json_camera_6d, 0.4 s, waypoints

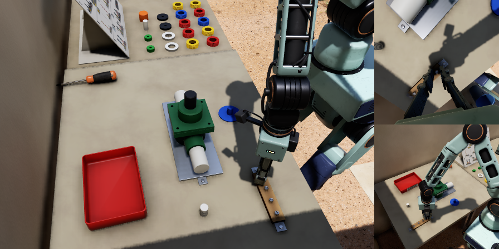R 192 125 812, 0 66 75, 32 -71 63, 21. Base. Camera 717, 1 -67 -74
{"arm": {"position": [0.192, 0.125, 0.812], "rotation": [-0.947, -0.240, 0.214, 0.321, -0.708, 0.629], "gripper": 0.021}, "base": [0.000, 0.000, 0.000]}

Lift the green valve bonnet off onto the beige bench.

{"arm": {"position": [0.190, 0.114, 0.802], "rotation": [-0.948, -0.237, 0.212, 0.318, -0.709, 0.629], "gripper": 0.021}, "base": [0.000, 0.000, 0.000]}
